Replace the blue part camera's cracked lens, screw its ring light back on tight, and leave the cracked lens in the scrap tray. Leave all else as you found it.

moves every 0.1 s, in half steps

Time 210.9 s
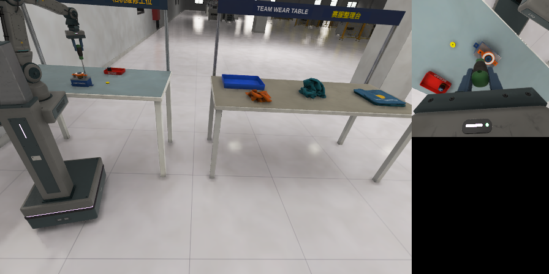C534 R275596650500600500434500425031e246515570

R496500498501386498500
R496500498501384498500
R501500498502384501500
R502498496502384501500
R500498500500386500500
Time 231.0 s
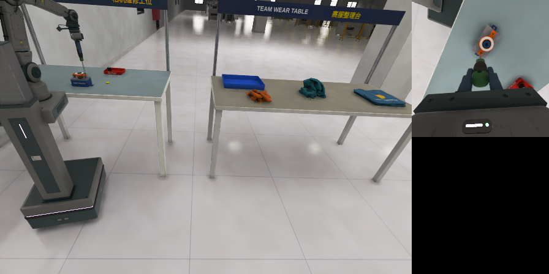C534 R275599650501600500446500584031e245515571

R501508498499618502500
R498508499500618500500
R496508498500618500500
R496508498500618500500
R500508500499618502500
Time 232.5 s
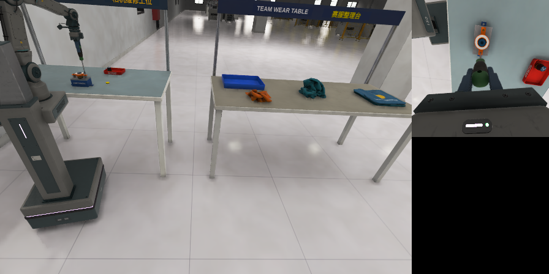C534 R276597649500600500468500595031e244515571

R499500502501384498500
R498500504500384500500
R500500500502386501500
R499498502500386500500
R502500501502384501500
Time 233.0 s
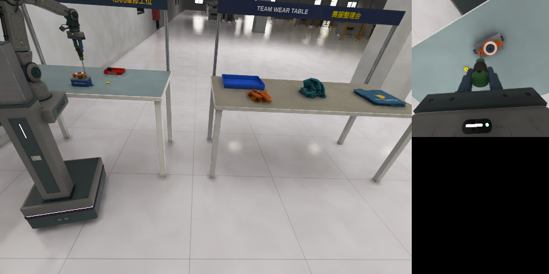C534 R276597650500600500403500525031e245515571

R499498502500384500500
R499500502500386500500
R496498500501386498500
R498500499502384501500
R501500498502384501500
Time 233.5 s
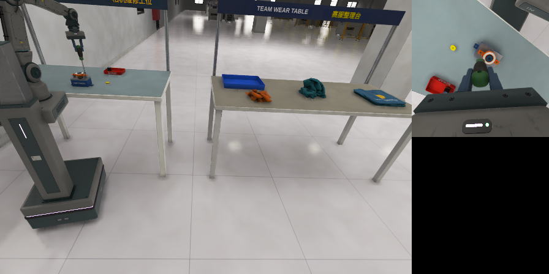C534 R275597650500600500427500432031e245515571

R501500498502384501500
R494498499501384498500
R497498501500386500500
R499500502500386500500
R501500498502384501500
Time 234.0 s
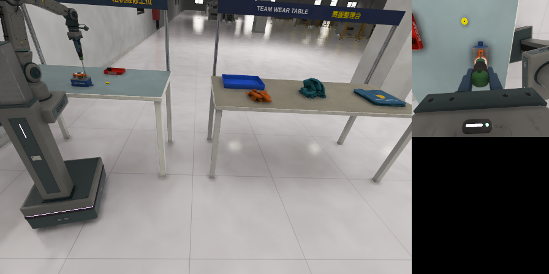C534 R275597650500600500517500401031e245515571

R500498496502384501500
R498504499500408500500
R500516500500452500500
R500518500
hold
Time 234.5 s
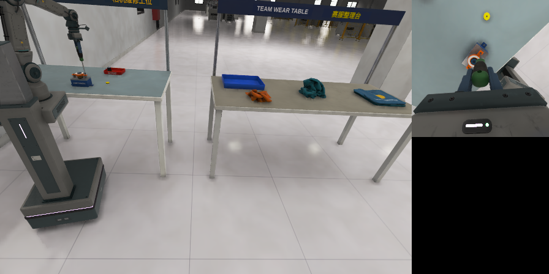C534 R275599650500600500571500430031e246515571

R500506500500500500500
hold
hold
R500506500500540500500
R500506500500578500500
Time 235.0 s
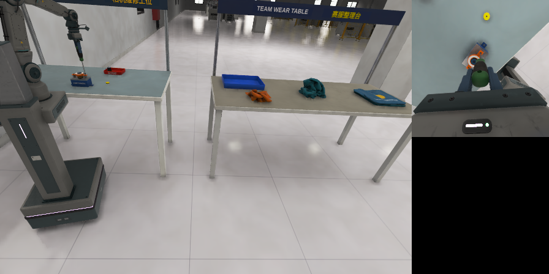C534 R275599650500600500566500425031e246515571

R500508500500600500500
R500508500500602500500
R502508505497604501500
R502508505497604501500
R502508501500604500500
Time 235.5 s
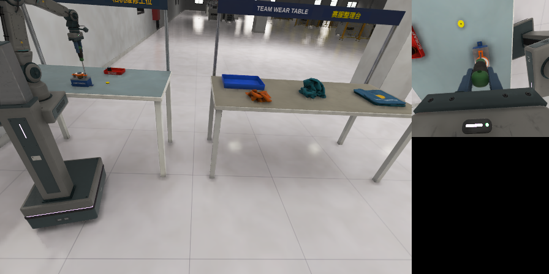C534 R275599650500600499486499401031e245515572

R500508500501604498500
R503508499500604500500
R504508500499602502500
R503508499500602500500
R502508501498604499500
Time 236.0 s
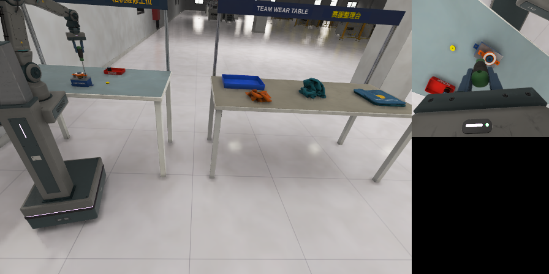C534 R275599650500600501415500447031e245515571

R500508500498604499500
R499508502498604499500
R501508498500604500500
R501508498500606500500
R501508498500606500500
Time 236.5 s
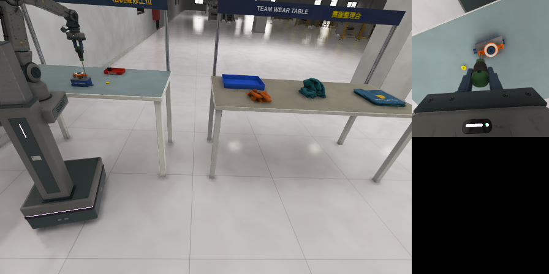C534 R276599650500600500405500530031e245515572

R499508497500602500500
R498508499500582500500
R502508501499558502500
R502508501499544502500
R502508501499542502500
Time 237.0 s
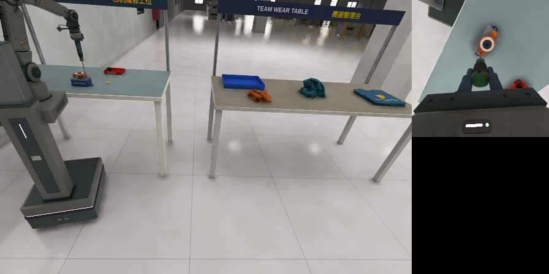C534 R276599650500600500437500578031e245515572

R500508500500542500500
R500508500500542500500
R500500500500488500500 B500500500
hold
hold
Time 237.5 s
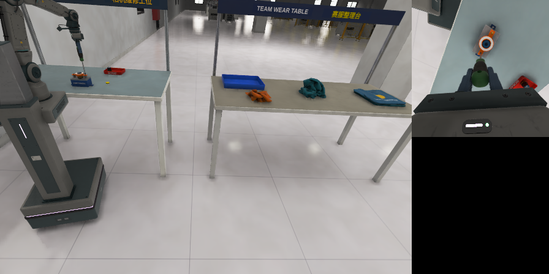C534 R276599650500600500442500581031e245515571

hold
hold
R500488500500500500509
R497476501
R483462507499502502500
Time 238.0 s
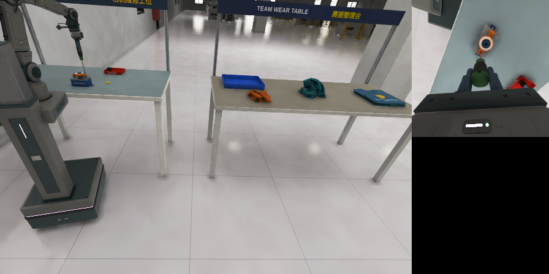C534 R275596650500600500442500581032e244515571

R466458514497506505500
R432466533493510510500
R400480544491514513500
R376494554489516517500
R366498558489518517500
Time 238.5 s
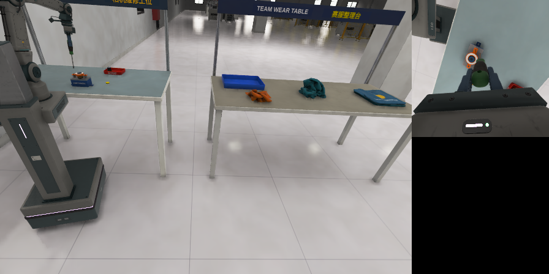C534 R253590659489599494451500587032e242516577

R367498559490518520500
R366500558492518521500
R368498557492518521500
R367498556493518519500
R367498560493518519500
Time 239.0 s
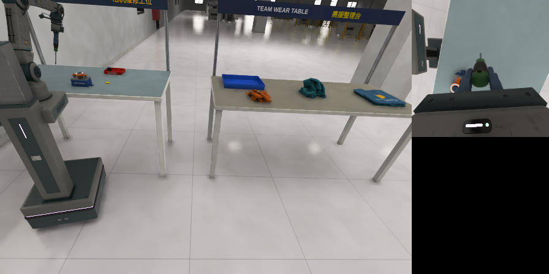C534 R220590674473596489465500594032e236521592

R368498557495518520500
R369496560495518520500
R369498560496518521500
R373510561495518522500
R378524560495518522500
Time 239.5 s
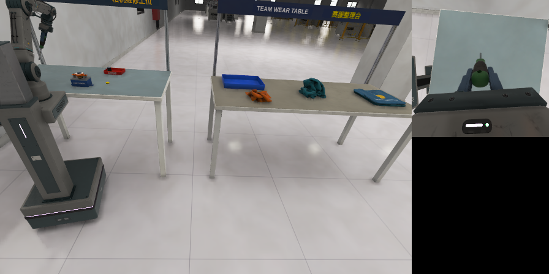C534 R187591689455589490480501598032e228530606

R384546553496520521500
R389568552498520521500
R395584548500520522500
R401590551500520522500
R401594551500520522500
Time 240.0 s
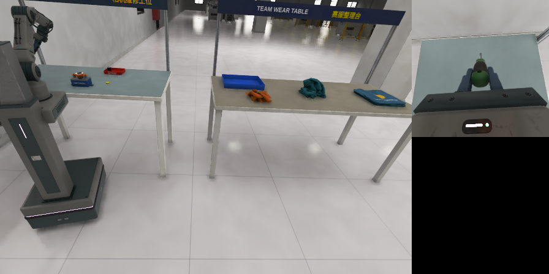C534 R160609701439579497496501600032e220542619

R400590552501518521500
R417586545502516519500
R437576536502514514500
R470566520502510510500
R495558511
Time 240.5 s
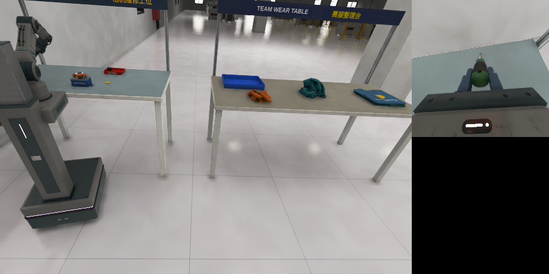C534 R143629710430571505507500600032e213556629

R521556504
R536560500
R541564498
R542572497500500500509
R537574498
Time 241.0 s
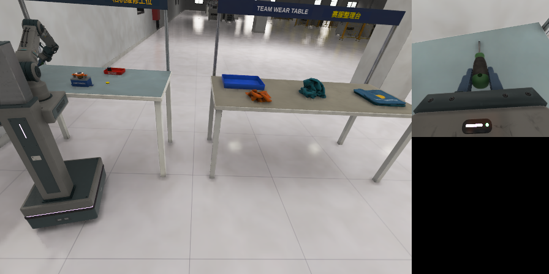C534 R152645709429570505507500600032e218560633

R530572499
R519562498
R513550497
R507532499
R503516499500500500514
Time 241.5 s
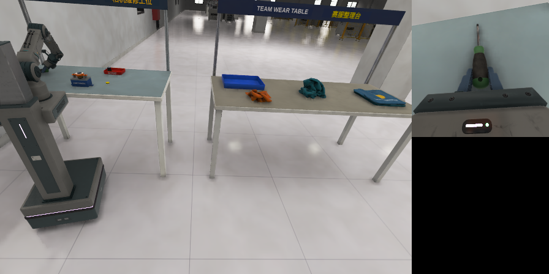C534 R155658709429570505507500600032e220567638

hold
hold
hold
hold
hold
R503490499
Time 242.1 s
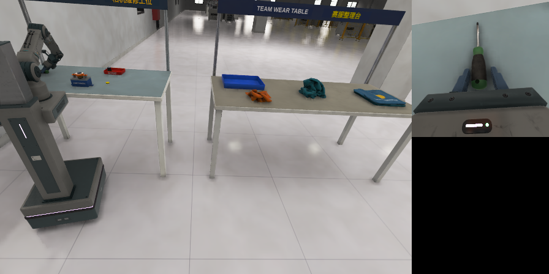C534 R155658709429570505507500600046e220567638

R507480499
R516460499
R522444500500500500534
R525426499
R523418498
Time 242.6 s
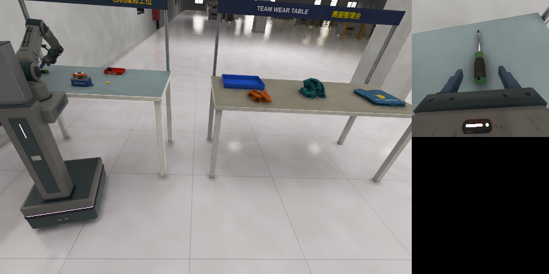C534 R160645709429570505507500600080e223560634

R521412497
R519414498
R512432499
R507454499
R503478499
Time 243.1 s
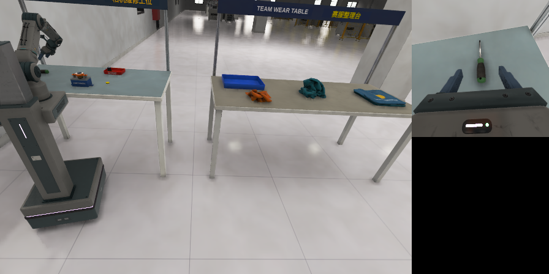C534 R163628709429570505507500600080e225551628

hold
hold
hold
hold
hold
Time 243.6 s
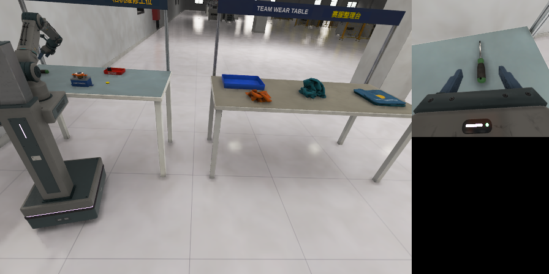C534 R163628709429570505507500600080e225550628

hold
hold
hold
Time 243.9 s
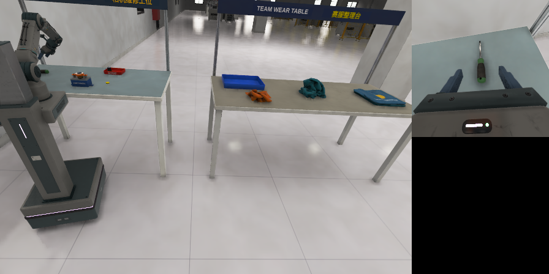C534 R163628709429570505507500600080e225550628

hold
hold
hold
hold
hold
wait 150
done
